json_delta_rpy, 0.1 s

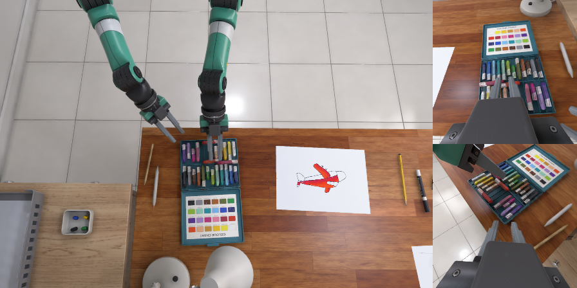R 271 151 46, 22 58 -79, 94 -35 0, 28. L 295 296 58, 60 27 -76, 41 -91 0, 16. Base. Camera 498 374 949, -26 -10 -96, -36 93 0

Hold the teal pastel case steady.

{}
